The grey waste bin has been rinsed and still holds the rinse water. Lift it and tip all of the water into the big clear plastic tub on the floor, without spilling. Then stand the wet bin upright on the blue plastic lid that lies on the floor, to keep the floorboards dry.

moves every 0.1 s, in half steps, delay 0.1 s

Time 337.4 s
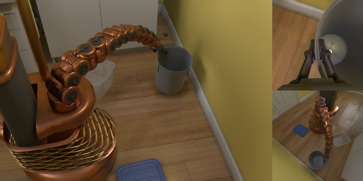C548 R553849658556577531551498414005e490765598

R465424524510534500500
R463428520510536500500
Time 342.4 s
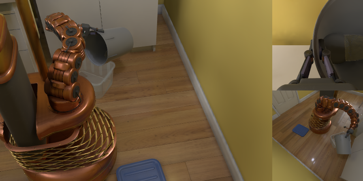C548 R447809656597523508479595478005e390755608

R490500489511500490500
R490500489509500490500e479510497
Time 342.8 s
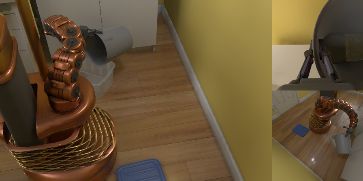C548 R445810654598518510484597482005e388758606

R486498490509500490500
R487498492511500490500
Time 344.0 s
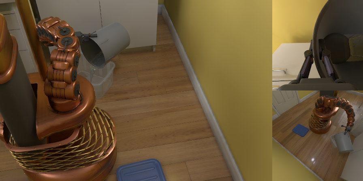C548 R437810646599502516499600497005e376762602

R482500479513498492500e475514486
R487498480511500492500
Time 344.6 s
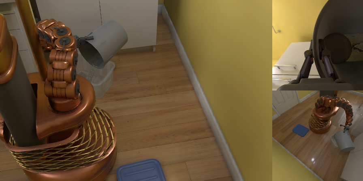C548 R432811641598493519506600507005e370766599

hold
hold
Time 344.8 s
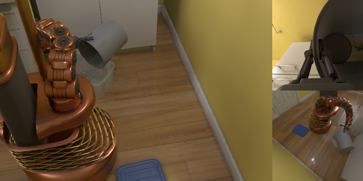C548 R432811640598493519506600508005e369765599

hold
hold
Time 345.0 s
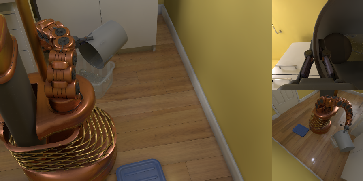C548 R432811640598493519506600508005e369766599

hold
hold
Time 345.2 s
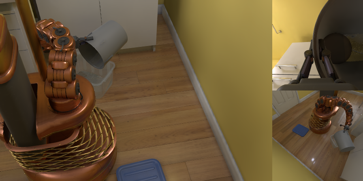C548 R432811640598493519506600508005e369766599

hold
hold
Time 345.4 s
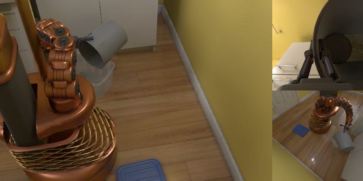C548 R432811640598493519506600508005e369766599

hold
hold
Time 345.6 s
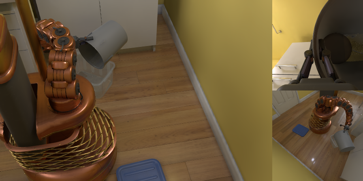C548 R432811640598493519506600508005e369766599

hold
hold
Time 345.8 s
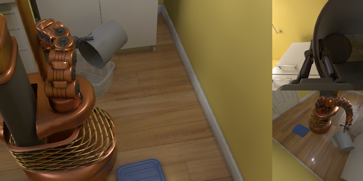C548 R432811640598493519506600508005e369766599

hold
hold
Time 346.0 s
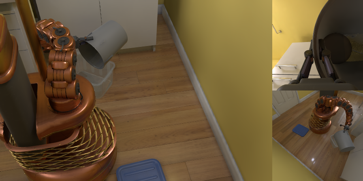C548 R432811640598493519506600508005e369766599

hold
hold
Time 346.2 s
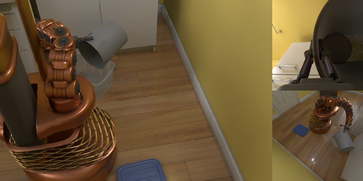C548 R432811640598493519506600508005e369766599

hold
hold
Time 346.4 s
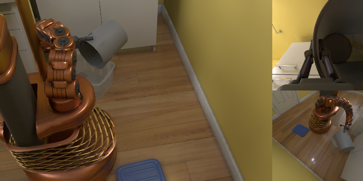C548 R432811640598493519506600508005e369766599

hold
hold
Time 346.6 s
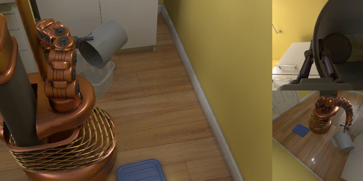C548 R432811640598493519506600508005e369766599

R510494511498502502500
R520490521491504508500
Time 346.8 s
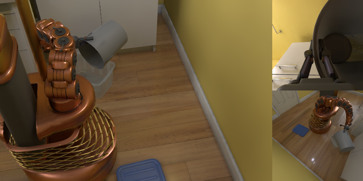C548 R432811640598493519506600508005e369766599

R531486527486504512500
R537486530482504515500
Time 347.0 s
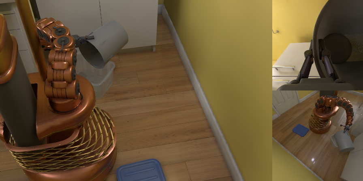C548 R434810642598497517503600503005e371763601

R548484531479506518500
R555486527475508522500
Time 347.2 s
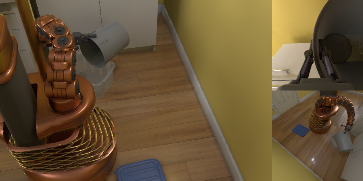C548 R438809646599505516496600496005e373758603

R563486514475508522500
R569488501477508522500
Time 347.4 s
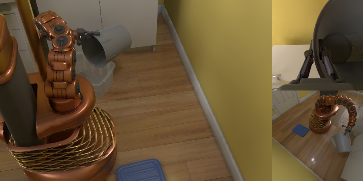C548 R443808649598515512487598486005e378751606

R578492481475510522500
R585496464476512524500
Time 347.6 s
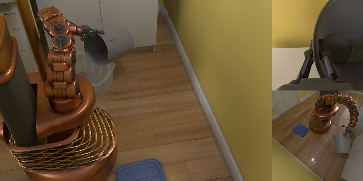C548 R450807649597525507477595478005e385745608

R589496447478512524500
R586500433480512524500
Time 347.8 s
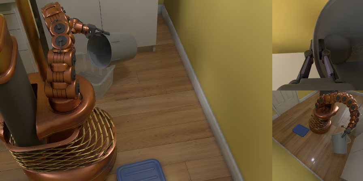C548 R460807646594535500467589470004e392738609

R585502423481512521500
R582504420483514519500
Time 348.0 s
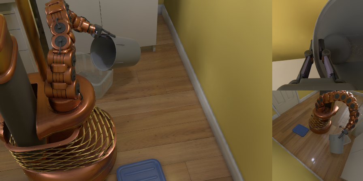C548 R469807639590543494458583464004e401732609

R575508415484512517500
R573506411486512514500
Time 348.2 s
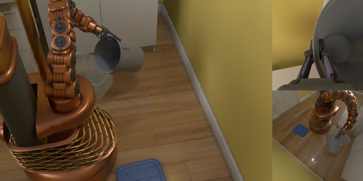C548 R478808630586549487450577461004e410728607

R568508410488512516500e590470479
R566510408488512516500
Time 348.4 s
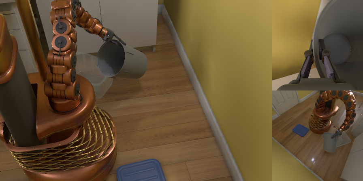C548 R485809621582554482444572459004e417724605

R564508407490510514500
R561510405490508514500
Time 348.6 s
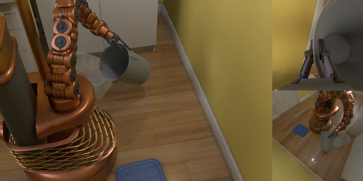C548 R492810611578558477438566459004e427721602

R559510403488508514500e589486461
R557514400488510514500e591492461
